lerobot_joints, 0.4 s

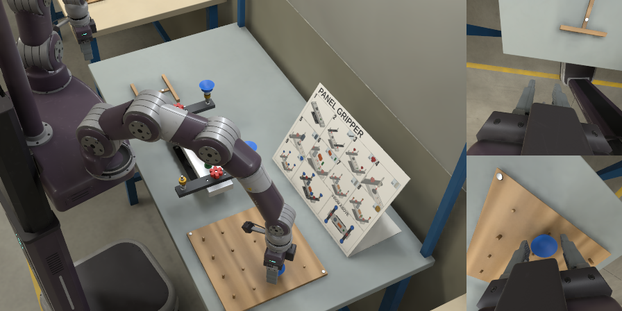R joints 55 55 32 64 0 29 -1, 323 -557 31, 0 0 -100, -81 -59 0, 64. L joints 48 9 44 107 0 20 -59, 261 408 167, 0 0 -100, -21 -98 0, 37. Torso joints 818. Base. Camera -271 -1192 1448, 39 54 -74, 82 -58 0
{"right_j1.pos": 54.6, "right_j2.pos": 55.0, "right_j3.pos": 31.8, "right_j4.pos": 64.4, "right_j5.pos": 0.2, "right_j6.pos": 28.6, "right_j7.pos": -1.0, "right_grip.pos": 68, "left_j1.pos": 47.5, "left_j2.pos": 9.1, "left_j3.pos": 44.5, "left_j4.pos": 106.8, "left_j5.pos": -0.3, "left_j6.pos": 19.6, "left_j7.pos": -59.5, "left_grip.pos": 39, "t1.pos": 817.6, "forward.pos": 0.0, "left.pos": 0.0, "turn_left.pos": 0.0}

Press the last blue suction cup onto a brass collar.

{"right_j1.pos": 54.6, "right_j2.pos": 55.1, "right_j3.pos": 31.8, "right_j4.pos": 64.4, "right_j5.pos": 0.2, "right_j6.pos": 28.5, "right_j7.pos": -1.0, "right_grip.pos": 10, "left_j1.pos": 47.5, "left_j2.pos": 9.1, "left_j3.pos": 44.5, "left_j4.pos": 106.8, "left_j5.pos": -0.3, "left_j6.pos": 19.6, "left_j7.pos": -59.5, "left_grip.pos": 39, "t1.pos": 817.6, "forward.pos": 0.0, "left.pos": 0.0, "turn_left.pos": 0.0}
